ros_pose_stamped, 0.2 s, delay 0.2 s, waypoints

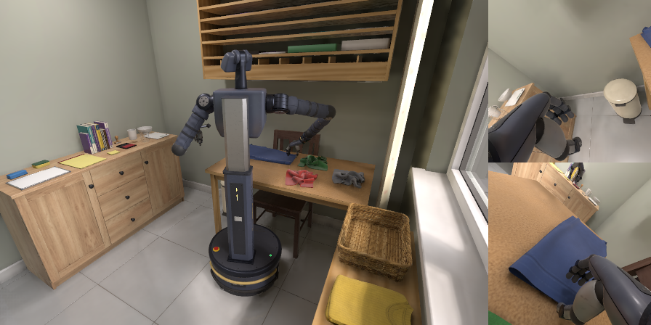R 447 -310 83, 2 9 -100, 26 96 9, 46, tips 15 16 124, 21 77 126, 4 78 125, -12 78 122, -28 80 109. L 382 417 183, 8 2 -100, -96 -25 -8, 36, tips 15 -21 124, 21 -72 125, 4 -73 125, -12 -73 121, -28 -75 109. Base. Camera -1400 -303 788, 90 19 -39, 19 -98 -3
right_pose: {position: {x: 0.4472, y: -0.3104, z: 0.0829}, orientation: {x: 0.130, y: 0.990, z: 0.046, w: 0.005}}
right_gripper: {position: 0.0465}
right_thumb: {thumb_x: 0.0149, thumb_y: 0.0160, thumb_z: 0.1241}
right_index: {index_x: 0.0207, index_y: 0.0773, index_z: 0.1256}
right_middle: {middle_x: 0.0041, middle_y: 0.0776, middle_z: 0.1254}
right_ring: {ring_x: -0.0121, ring_y: 0.0780, ring_z: 0.1217}
right_little: {little_x: -0.0277, little_y: 0.0798, little_z: 0.1095}
left_pose: {position: {x: 0.3823, y: 0.4165, z: 0.1827}, orientation: {x: -0.791, y: 0.610, z: -0.026, w: 0.033}}
left_gripper: {position: 0.0364}
left_thumb: {thumb_x: 0.0153, thumb_y: -0.0211, thumb_z: 0.1242}
left_index: {index_x: 0.0210, index_y: -0.0723, index_z: 0.1250}
left_middle: {middle_x: 0.0039, middle_y: -0.0727, middle_z: 0.1251}
left_ring: {ring_x: -0.0121, ring_y: -0.0727, ring_z: 0.1212}
left_little: {little_x: -0.0276, little_y: -0.0749, little_z: 0.1093}
base: {forward: 0.0000, left: 0.0000, turn_left: 0.000}

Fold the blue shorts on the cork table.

right_pose: {position: {x: 0.4468, y: -0.3084, z: 0.0629}, orientation: {x: 0.131, y: 0.990, z: 0.049, w: 0.006}}
right_gripper: {position: 0.0467}
right_thumb: {thumb_x: 0.0150, thumb_y: 0.0158, thumb_z: 0.1241}
right_ring: {ring_x: -0.0121, ring_y: 0.0782, ring_z: 0.1218}
right_little: {little_x: -0.0277, little_y: 0.0800, little_z: 0.1095}
left_pose: {position: {x: 0.3828, y: 0.4158, z: 0.1837}, orientation: {x: -0.791, y: 0.610, z: -0.026, w: 0.033}}
left_gripper: {position: 0.0363}
left_thumb: {thumb_x: 0.0152, thumb_y: -0.0212, thumb_z: 0.1242}
left_index: {index_x: 0.0209, index_y: -0.0730, index_z: 0.1247}
left_middle: {middle_x: 0.0039, middle_y: -0.0728, middle_z: 0.1257}
left_little: {little_x: -0.0275, little_y: -0.0749, little_z: 0.1092}
base: {forward: 0.0001, left: 0.0000, turn_left: 0.001}
